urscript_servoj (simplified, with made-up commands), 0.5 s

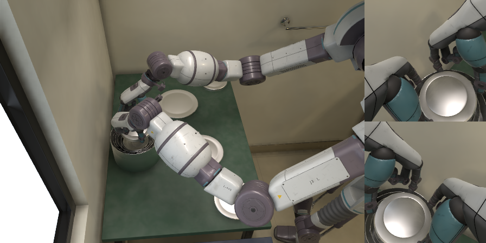R joints 62 18 -33 82 35 -74 19, 863 -74 163, -3 15 -99, 97 23 0, 58, tips 19 4 153, 20 108 155, 9 56 78. L joints 63 15 -36 79 34 -74 21, 865 21 163, -4 -15 -99, -96 26 0, 57, tips 19 -4 153, 20 -108 155, 9 -56 79. Torso joints 526. Base. Camera 573 851 1141, 7 -69 -72, -99 -10 0
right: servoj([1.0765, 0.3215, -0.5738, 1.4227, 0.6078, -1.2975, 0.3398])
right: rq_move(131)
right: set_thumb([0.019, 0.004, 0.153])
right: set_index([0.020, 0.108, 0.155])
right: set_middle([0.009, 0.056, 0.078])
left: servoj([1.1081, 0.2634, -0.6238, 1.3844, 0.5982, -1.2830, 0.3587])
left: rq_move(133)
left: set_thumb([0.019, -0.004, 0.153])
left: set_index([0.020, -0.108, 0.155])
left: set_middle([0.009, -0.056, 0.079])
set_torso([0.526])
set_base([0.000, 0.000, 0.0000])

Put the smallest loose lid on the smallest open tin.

right: servoj([1.0600, 0.2973, -0.5875, 1.3875, 0.5852, -1.2527, 0.3405])
right: rq_move(163)
right: set_thumb([0.026, 0.013, 0.154])
right: set_index([0.021, 0.100, 0.155])
left: servoj([1.0865, 0.2609, -0.6251, 1.3529, 0.5903, -1.2365, 0.3455])
left: rq_move(165)
left: set_thumb([0.027, -0.013, 0.154])
left: set_index([0.020, -0.104, 0.155])
